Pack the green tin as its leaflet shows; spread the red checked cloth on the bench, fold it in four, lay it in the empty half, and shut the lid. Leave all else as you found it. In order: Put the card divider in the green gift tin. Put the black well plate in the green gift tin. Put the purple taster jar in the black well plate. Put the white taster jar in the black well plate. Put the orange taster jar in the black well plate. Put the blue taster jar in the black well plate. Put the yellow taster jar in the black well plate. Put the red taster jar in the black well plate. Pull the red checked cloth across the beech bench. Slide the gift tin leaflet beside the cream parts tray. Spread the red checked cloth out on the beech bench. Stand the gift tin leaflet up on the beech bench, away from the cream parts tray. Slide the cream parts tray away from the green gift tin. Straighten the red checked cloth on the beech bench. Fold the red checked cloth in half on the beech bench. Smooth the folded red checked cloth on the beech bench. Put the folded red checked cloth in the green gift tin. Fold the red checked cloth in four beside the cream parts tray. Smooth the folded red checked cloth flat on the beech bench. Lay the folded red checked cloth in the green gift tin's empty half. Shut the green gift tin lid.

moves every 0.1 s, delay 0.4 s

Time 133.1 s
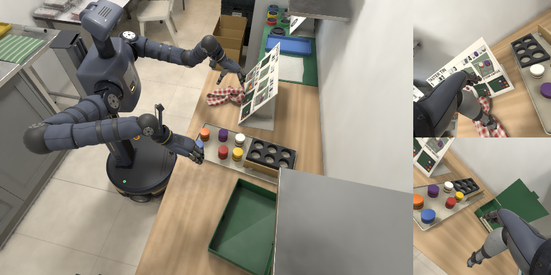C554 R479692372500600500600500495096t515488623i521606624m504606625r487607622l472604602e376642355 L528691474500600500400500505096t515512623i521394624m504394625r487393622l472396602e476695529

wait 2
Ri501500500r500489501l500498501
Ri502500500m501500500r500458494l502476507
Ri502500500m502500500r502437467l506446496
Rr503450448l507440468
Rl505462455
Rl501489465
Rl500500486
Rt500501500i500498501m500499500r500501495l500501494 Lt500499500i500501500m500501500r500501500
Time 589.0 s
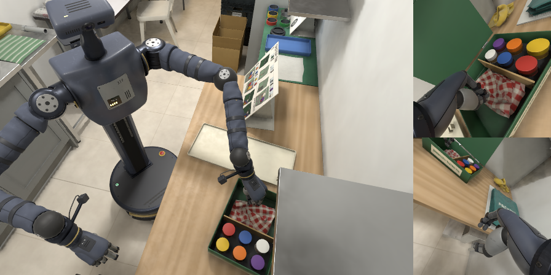C554 R415716293500600500592500460036t515521625i524572626m506572625r490540566l479538559e318667329 L543730341501600499437501578000t515455623i523452625m506451624r490459562l479460556e518652435

Lt502489496
hold
Lt502486494i498506497m500506497
Lt502485494r500500499l500500499
Lt502486494
Lt502488496i499505498m499505498
Lt502489496i499504498m499504498
Lt501492497i499502498m500503498
Lt501497499i499500500m501501499r500500501l501501501
Lt501496498i499501499r500501502l501501502
Lt501491497i499503498m500504498
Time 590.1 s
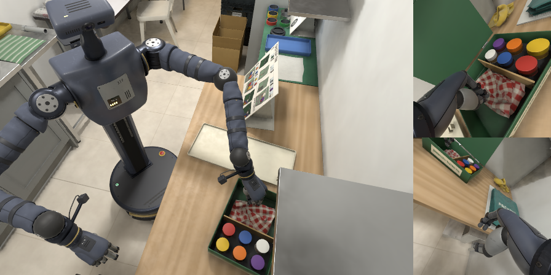C554 R415716293500600500592500460036t515521625i524572626m506572625r490540566l479538559e318667329 L543730341501600499437501578000t515455624i524452625m506452625r490458559l478459554e518652435

Lt501488495i498505497m499505497r499500500
Lt501489496l500499499
Lt501491497i499503498m500504498
Lt502487495i498505498m500506497
Lt502488496m500505498r500500499
Lt501492497i499503498m500503498
Lt502491496m500504498
Lt501493497i499503499m500503498
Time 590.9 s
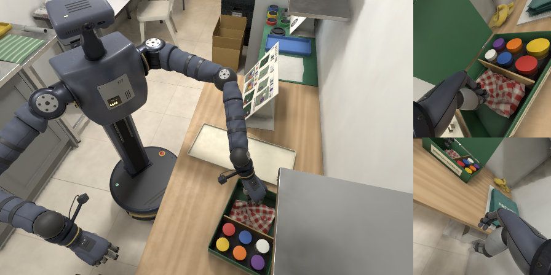C554 R415716293500600500592500460036t515521625i524572626m506572625r490540566l479538559e318667329 L543730341501600499437501578000t515455624i524452625m506451625r490459561l479460555e518652435

Li499502499m500502499r500500501
Lt501490497i498503498m499504498
Lt502488495i498505497m499505497
Lr500500499
Lt502487495m500506497
Lt502485494i498506497m500506497r500499499l500500499
Lt502486494r500499499
Lt502489496i499505498m500505498
Lm500505497
Lt502492497i499503499m500503498
Lt501497499i499500500m500501499r500501502l501500501
Lt501495498i499501499l501501502
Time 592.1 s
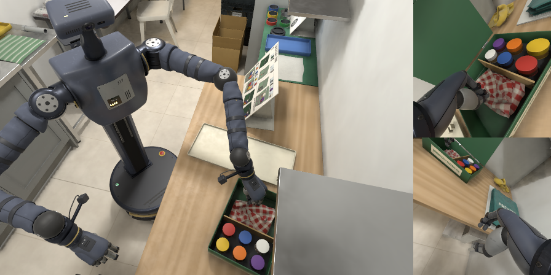C554 R415716293500600500592500460036t515521625i524572626m506572625r490540566l479538559e318667329 L543730341501600499437501578000t515455624i524452625m506452625r490458559l478460554e518652435

Lt501490496i498505498m500504498
Lt502488495i498506497m500506497l500500501
Li498505498m500505497r500499499l500499499
L499500499500499500500t502490496i499501499
L497503496500496500500t501499499i499500499m500497500r500500501l500500501
L494506493499493499500t500513501i501486501m500485502l501502503
L492508491499491499500t501517501i501480501m500481501r500500502l500501504e492502486
L491509490499489499500t500519502i501483500r500500502l501501503e489501482
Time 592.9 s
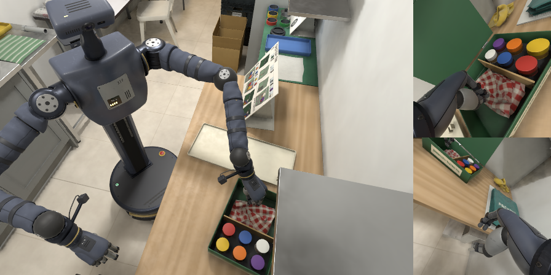C554 R415716293500600500592500460036t515521625i524572626m506572625r490540566l479538559e318667329 L543730341501600499437501578000t515455623i524452625m506451625r490459561l478460555e518652435

L491508489499489499500t500511500i500490499r500500502l500500502e488504481
L491509490499490499500r500500502e488507482
L492514492500492499500r500500502e489513487
L495517495500494499500e491515490
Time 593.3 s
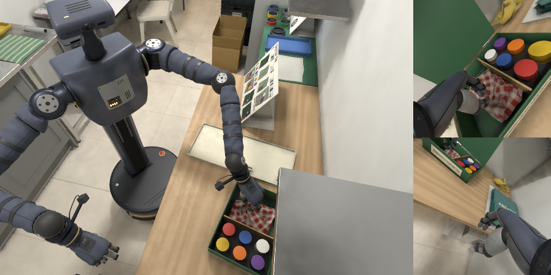C554 R415716293500600500592500460036t515521625i524572626m506572625r490540566l479538559e318667329 L541732337502600498429503570016t515467624i524437626m506436626r490459562l479461558e515653431

L498518498r500501501e493512493
L500515499r500501501
L500513500
L500510500
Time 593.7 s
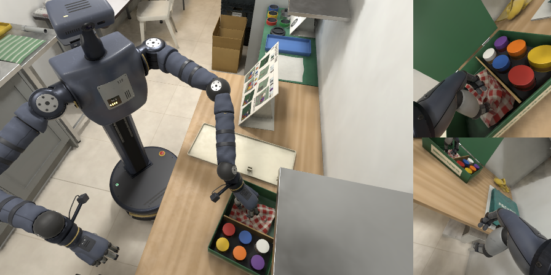C554 R415716293500600500592500460036t515521625i524572626m506572625r490540566l479538559e318667329 L537737334503600498420504560028t515475624i524431625m506432626r490459565l478461559e510656424

L500505500
hold
hold
hold
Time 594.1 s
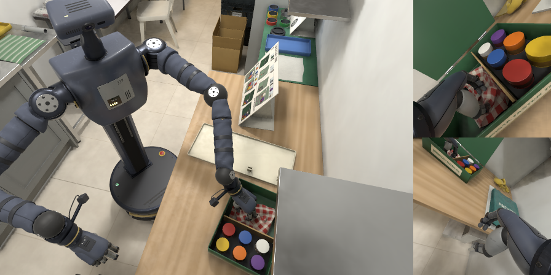C554 R415716293500600500592500460036t515521625i524572626m506572625r490540566l479538559e318667329 L537744333504600498419504558029t515475624i524431625m506432626r490460566l478461559e508661421

Lt501497501i500504500m500505500
hold
L501502501t500496500i500505500m500506500
Lt500495500i500505500m500506500
Lt500495500i500505500m500506500
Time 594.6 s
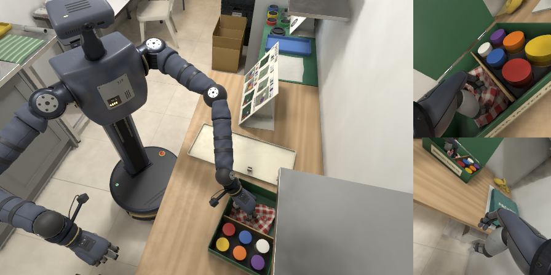C554 R415716293500600500592500460036t515521625i524572626m506572625r490540566l479538559e318667329 L537744333504600498419504559028t515475624i524431625m506432626r490460566l478461559e508662421

Lt500495500i500505500m500506500
Lt501495500i500505500m500506500
Lt501494500i500505500m500506500
Lt501494500i499506500m500506500
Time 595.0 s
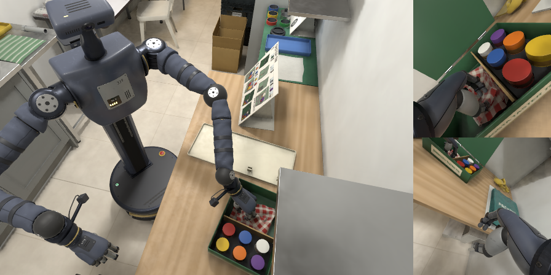C554 R415716293500600500592500460036t515521625i524572626m506572625r490540566l479538559e318667329 L537744333504600498419504559017t514471624i524437625m506439626r490460566l478461559e508662421

Lt500494500i499506500m500506500
Lt500494499i500506499m500506499
Lt500492499i500507499
Lt500497499i500507499
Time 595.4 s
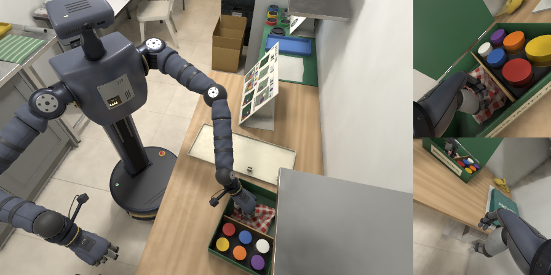C554 R415716293500600500592500460036t515521625i524572626m506572625r490540566l479538559e318667329 L537744333504600498419505559005t515465625i524443626m506447626r490460566l478461559e508662421

Lt501492498i498504499m500504498
Lt502481493i497508497m499510495r500500498l500500498
Lt503471488i496512495m498514492r500500497l501500497
Lt504468485i496514493m498516490r500500497
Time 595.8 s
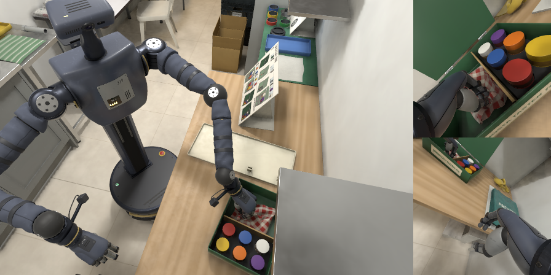C554 R415716293500600500592500460036t515521625i524572626m506572625r490540566l479538559e318667329 L537744333504600497419505559000t515464626i525448626m506450626r490460566l478461559e508661421

Lr500500497l501499497
Li494511494m498513492r500500497
Li493510495r500500497l501499498
Lt503470486i495512494r500500497l500500498
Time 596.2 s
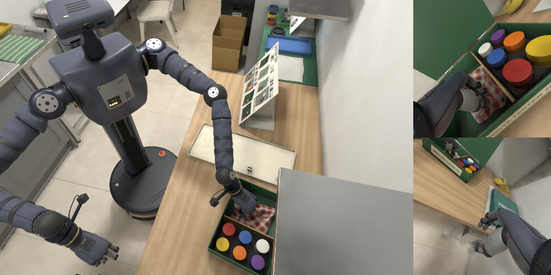C554 R415716293500600500592500460036t515521625i524572626m506572625r490540566l479538559e318667329 L537744333504600497419505559000t516462625i525451625m507452626r490460564l479461557e508661421

Li497515493l500500498
L499500501t503473487i496516493m499507496r500499497l500500498
L499494500i492513494l500499498
L500488500
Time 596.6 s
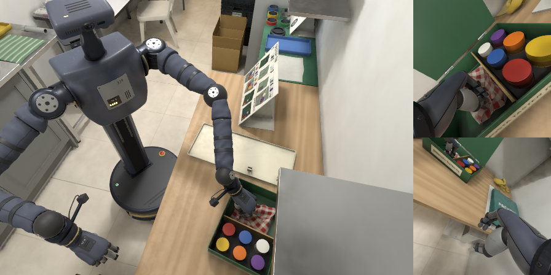C554 R415716293500600500592500460036t515521625i524572626m506572625r490540566l479538559e318667329 L537743333504600497419505559000t515459624i522448626m506456623r490460560l479460554e508661421

L501484501r499499499l500499499
L501481503i493515494l500499499
L501478505r499499499
L501478506i495517493r500498499e508483509
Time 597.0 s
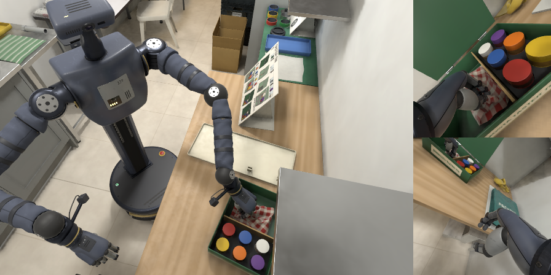C554 R415716293500600500592500460036t515521625i524572626m506572625r490540566l479538559e318667329 L537742333504600498419504559000t516454623i527449626m505459622r490459557l479459552e508661422

L501480505i497519492e506484507
L501487504e504490505
Lt502481490i493515493e501494502
L500499501
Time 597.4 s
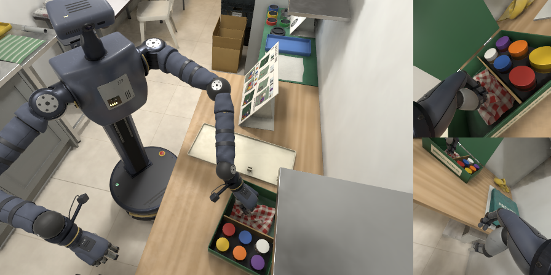C554 R415716293500600500592500460036t515521625i524572626m506572625r490540566l479538559e318667329 L537734335504600497419505558000t516453623i522445627m505459622r490458556l478458551e511656424

L500500500i493512495
hold
Li493512495
hold
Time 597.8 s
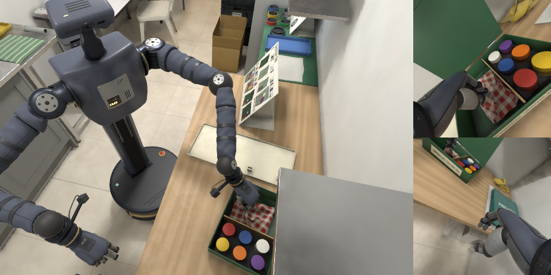C554 R415716293500600500592500460036t515521625i524572626m506572625r490540566l479538559e318666329 L538729336504600498419505559000t516448621i527452625m505461621r490457556l478458551e513651427

R501499500 L499493501
R502499500502501498500 L498484503
R503498501504501497500 L498475505
R504498502505501496500 L497470507
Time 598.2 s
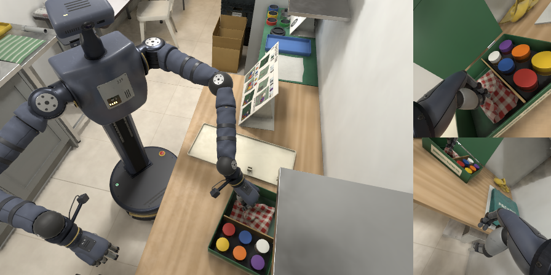C554 R415716293500600500592500460036t515521625i524572626m506572625r490540566l479538559e318666329 L538730336504600498419504559000t516449621i527452625m505462620r490457556l478458551e513651426

R506498502506501494500 L495466507
R507498501508502493500 L493465506e504478511
R508497501509502493500 L490465505e501475508
R508497501509501493500 L486464504
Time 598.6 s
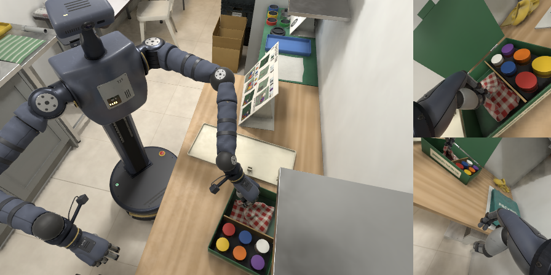C554 R416715293503600504591499459036t515521625i524572626m506572625r490540566l479538559e318666329 L537722337504600497419505559000t516449621i527452625m505462620r490457556l478458551e514647429

R508497502508501493500 L481464503
R507498502508502493500 L476464502
R507498502508502492500 L474465501
R507498502509502492500 L472465499e493479498
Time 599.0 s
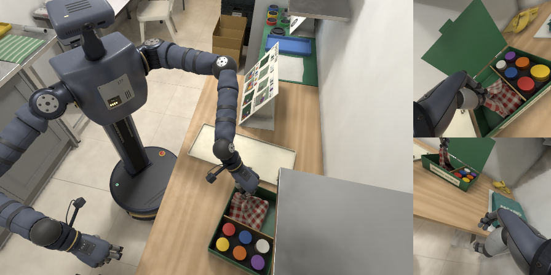C554 R420714294513598516590495457036t515521625i524572626m506572625r490540566l479538559e318668329 L533707340504600497419505559000t516449621i527452625m505462620r490457556l478458551e516638433

R508498502509502493500 L470465499e491478497
R508498501508502493500 L470465499e490478497
R508499502508502493500 L471466499500501501500e491480498
R508498502509501493500 L471465499499502502500e492482500
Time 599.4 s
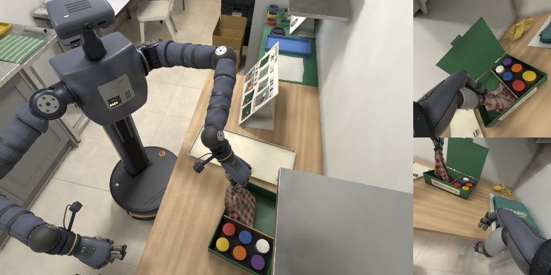C554 R423713296524593527588490454036t515521625i524572626m506572625r490540566l479538559e319670329 L523692340504600497419505559000t516449621i527452625m505462620r490457556l478458551e515629435

R508498502509501493500 L471465500498504503500e494484502
R508499502508502493500 L471466500497506505500e496486505
R507498502508502492500 L472466500496509506500
R508498503509502492500 L472467501496511507500
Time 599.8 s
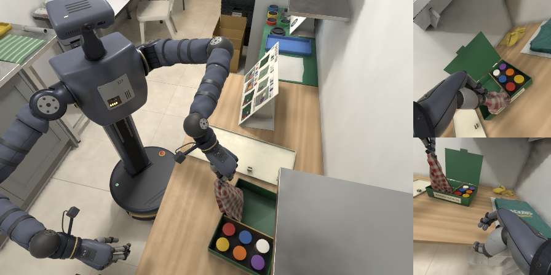C554 R427712297534586538586488450036t515521625i524572626m506572625r490540566l479538559e320673329 L510677340503600497420504559000t516449621i527452625m505462620r490457556l478458551e511620434

R508498503509502493500 L474467501495512509500
R508498502508501493500 L476469500494514510500
R508499502508501493500 L477472500493515510500
R508499502509502493500 L478474500493514510500e506502510
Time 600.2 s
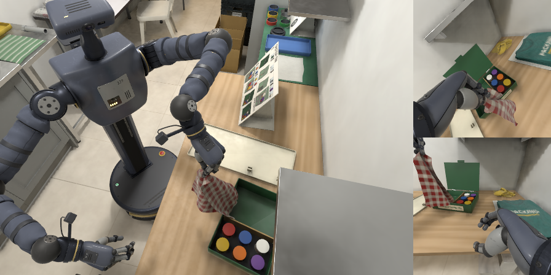C554 R431711298544576547583485446036t515521625i524572626m506572625r490540566l479538559e322677330 L498662339496600492426502567000t516449621i527452625m505462620r490457556l478458551e509614436

R508499503509502493500 L479474501493514510500
R508499502508502493500 L479474501493515510500
R507499502508502493500e504508502 L480475500493515511500
R507499501507501494500e504507502 L480475499493514510500
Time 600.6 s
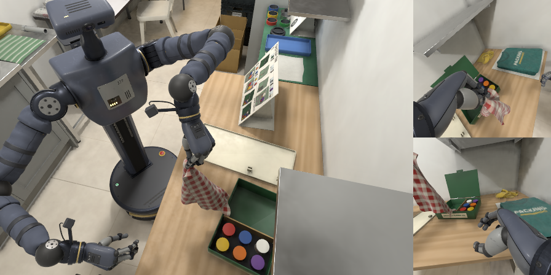C554 R435710299553565555580483443036t515521625i524572626m506572625r490540566l479538559e324681331 L486649339480597486441500581000t515449621i526453625m505462620r490457556l478458551e512614441

R505499501505501496500 L483479499495512509500
R504500502504501497500 L487484500496509507500
L492491500497505504500
R501500501501500499500
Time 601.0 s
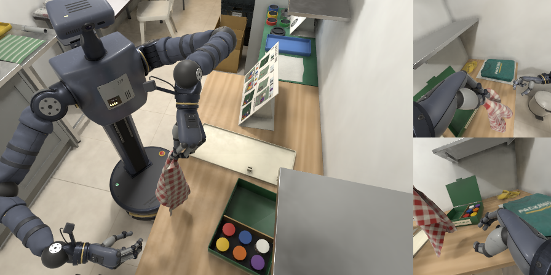C554 R438709300560552560577483438036t515521625i524572626m506572625r490540566l479538559e326686332 L477638339462591482460501592000t515449621i526453625m505462620r490457556l478458551e514616443

L499499501500501501500
hold
L500500500
hold
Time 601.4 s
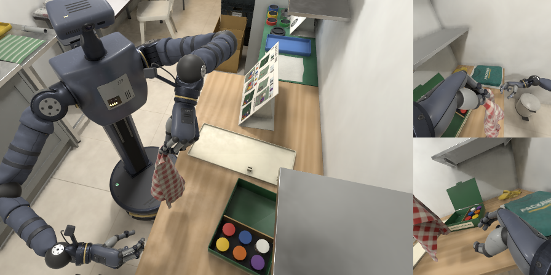C554 R440709301563547562575483437036t515521625i524572626m506572625r490540566l479538559e327688332 L472632339454587482470504595000t515449621i526453625m505462620r490457556l478458551e515619442

hold
hold
hold
hold
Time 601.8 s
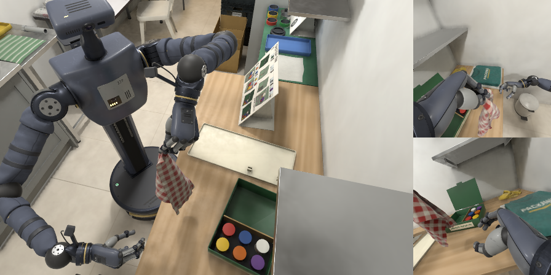C554 R440709301563546563575483437036t515521625i524572626m506572625r490540566l479538559e328688333 L471632339453586483471503596000t515449621i526453625m505462620r490457556l478458551e515619442

hold
hold
hold
hold
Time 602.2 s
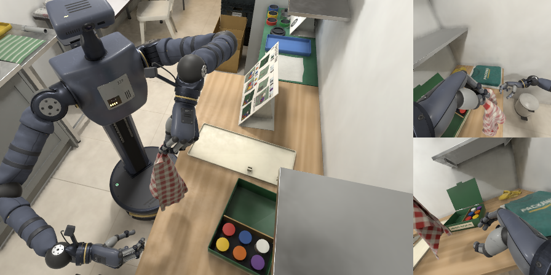C554 R440709301563546563576483437036t515521625i524572626m506572625r490540566l479538559e328688333 L471632339453586483471503596000t515449621i526453625m505462620r490457556l478458551e515619442

hold
hold
hold
hold
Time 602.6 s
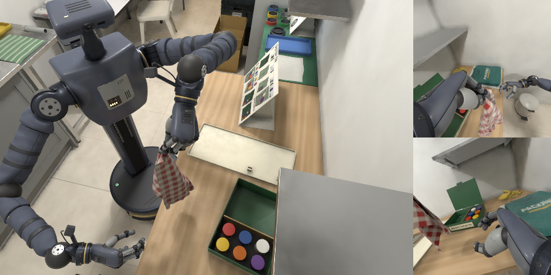C554 R440709301563546562576483437036t515521625i524572626m506572625r490540566l479538559e328688333 L471632339453586483471503596000t515449621i526453625m505462620r490457556l478458551e515619442

hold
hold
hold
hold
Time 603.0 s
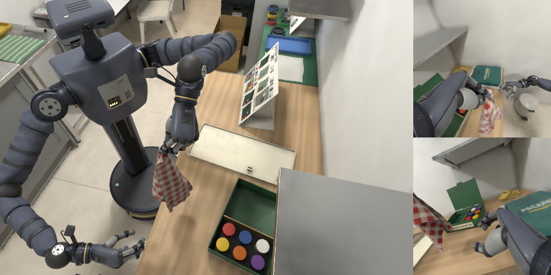C554 R440709301563546562576483437036t515521625i524572626m506572625r490540566l479538559e328688333 L471632339453586483471503596000t515449621i526453625m505462620r490457556l478458551e515619442

hold
hold
hold
hold
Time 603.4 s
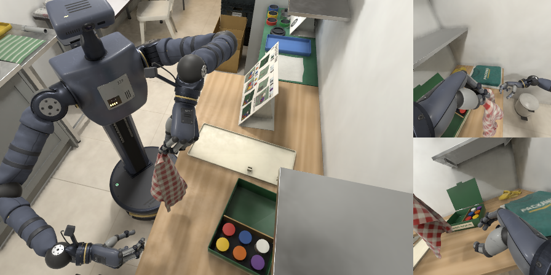C554 R440709301563546562576483437036t515521625i524572626m506572625r490540566l479538559e328688333 L471632339453586483471503596000t515449621i526453625m505462620r490457556l478458551e515619442

hold
hold
hold
hold
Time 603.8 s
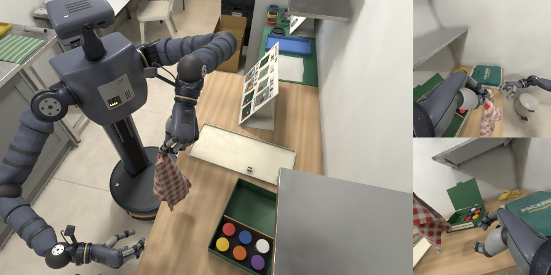C554 R440709301563546562576483437036t515521625i524572626m506572625r490540566l479538559e328688333 L471632339453586483471503596000t515449621i526453625m505462620r490457556l478458551e515619442

hold
hold
hold
hold
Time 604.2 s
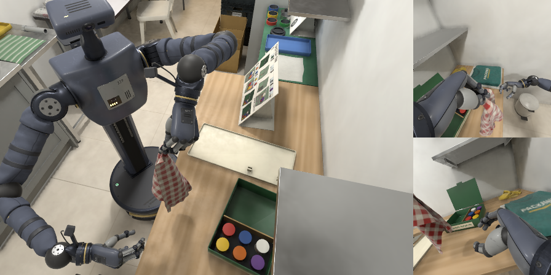C554 R440709301563546562576483437036t515521625i524572626m506572625r490540566l479538559e328688333 L471632339453586483471503596000t515449621i526453625m505462620r490457556l478458551e515619442

hold
hold
hold
hold
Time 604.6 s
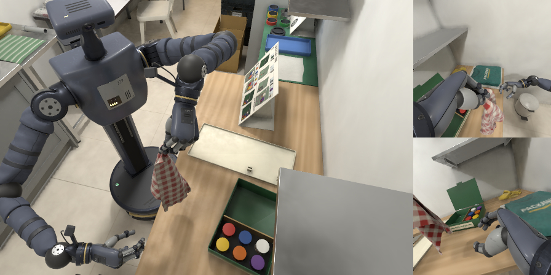C554 R440709301563546562576483437036t515521625i524572626m506572625r490540566l479538559e328688333 L471632339453586483471503596000t515449621i526453625m505462620r490457556l478458551e515619442

hold
hold
hold
hold
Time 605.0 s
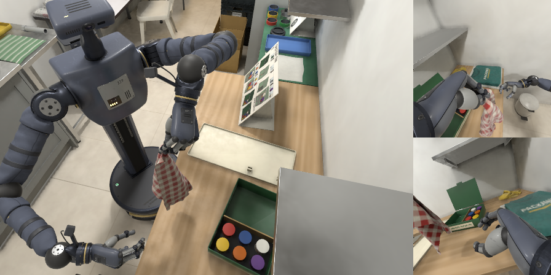C554 R440709301563546562576483437036t515521625i524572626m506572625r490540566l479538559e328688333 L471632339453586483471503596000t515449621i526453625m505462620r490457556l478458551e515619442

hold
hold
hold
hold
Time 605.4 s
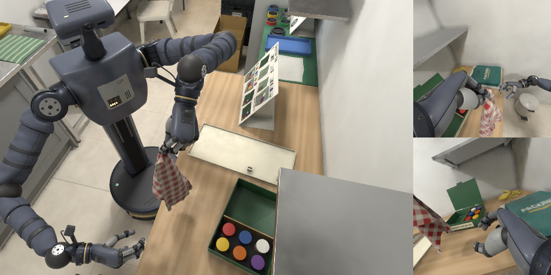C554 R440709301563546562576483437036t515521625i524572626m506572625r490540566l479538559e328688333 L471632339453586483471503596000t515449621i526453625m505462620r490457556l478458551e515619442

hold
hold
hold
hold
